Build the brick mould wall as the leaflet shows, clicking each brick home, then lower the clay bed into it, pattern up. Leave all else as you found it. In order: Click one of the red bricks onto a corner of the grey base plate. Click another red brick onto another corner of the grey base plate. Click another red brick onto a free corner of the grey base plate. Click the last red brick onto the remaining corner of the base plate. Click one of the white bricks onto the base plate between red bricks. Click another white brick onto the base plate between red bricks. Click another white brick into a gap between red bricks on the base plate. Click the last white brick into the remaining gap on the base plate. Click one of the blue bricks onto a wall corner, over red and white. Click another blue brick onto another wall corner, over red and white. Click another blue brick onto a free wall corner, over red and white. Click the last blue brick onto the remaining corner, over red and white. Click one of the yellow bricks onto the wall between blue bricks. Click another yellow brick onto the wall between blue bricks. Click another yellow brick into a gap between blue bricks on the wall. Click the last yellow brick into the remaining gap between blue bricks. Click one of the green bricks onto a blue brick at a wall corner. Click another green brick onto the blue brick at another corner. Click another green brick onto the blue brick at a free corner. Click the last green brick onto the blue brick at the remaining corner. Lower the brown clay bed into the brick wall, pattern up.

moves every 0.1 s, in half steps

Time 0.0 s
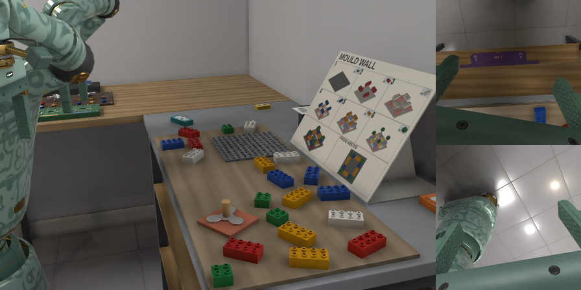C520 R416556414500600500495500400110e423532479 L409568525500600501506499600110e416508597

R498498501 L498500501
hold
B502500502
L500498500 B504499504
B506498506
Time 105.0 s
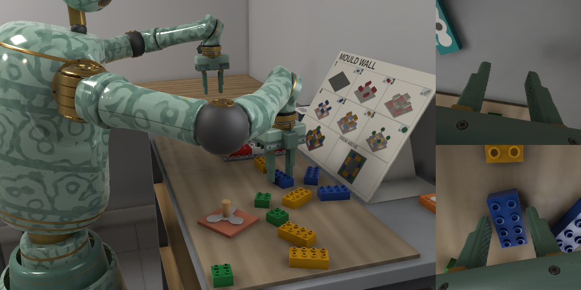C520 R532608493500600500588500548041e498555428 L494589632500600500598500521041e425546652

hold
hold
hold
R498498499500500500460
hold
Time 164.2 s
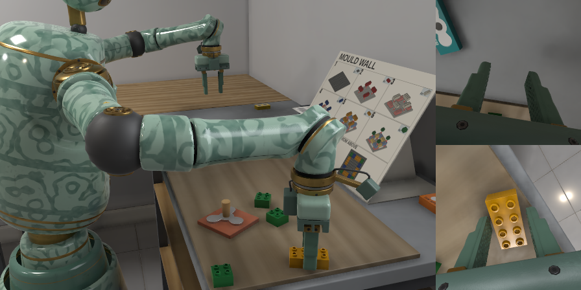C520 R534608412500600500486500401041e462548397 L494589632500600500598500521041e425546652

hold
hold
R500498500500498500460
hold
R498500501500500500500
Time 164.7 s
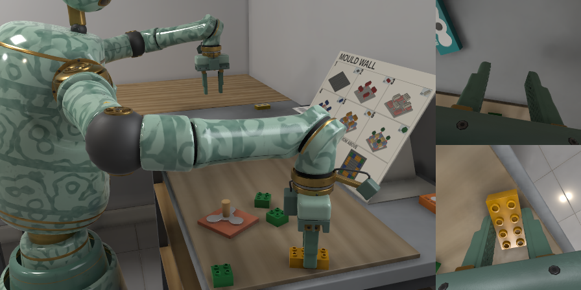C520 R534608412500600500486500401030e462548397 L494589632500600500598500521041e425546652

R498500501
R498488501500496500500
R499468502500488500500
R496448518500478500500
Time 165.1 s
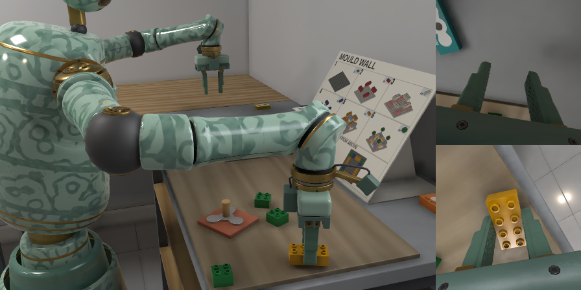C520 R534605412500600500490500400030e462548397 L494589632500600500598500521041e425546652

R491434537500470500500
R487434561500466500500
R485446583501464502500
R481464600501462502500
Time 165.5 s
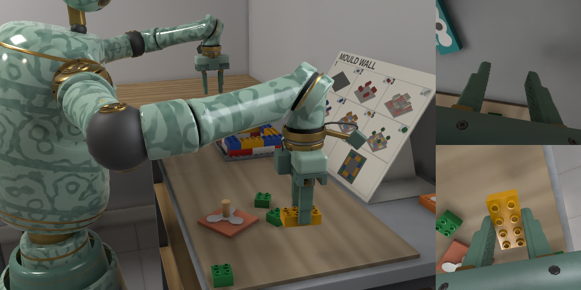C520 R531592424500600500514499401030e463547397 L494588632500600500598500521041e425546652

R479480607502462501500
R477490609502462501500
R477496609502464499500e536482519 Le502500499
R478500611500464500500
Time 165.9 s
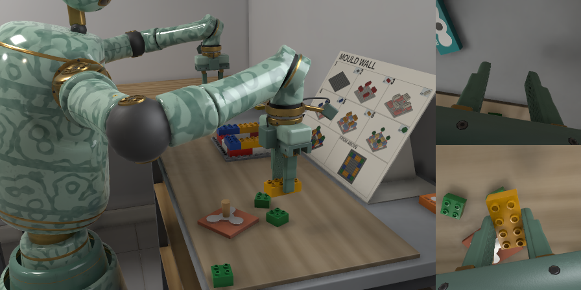C520 R526590447500600500541500409030e470544401 L494588632500600500598500521041e425546652

R477498609502464499500
R477500609502462501500
R477500609502462501500
R477500609501462502500
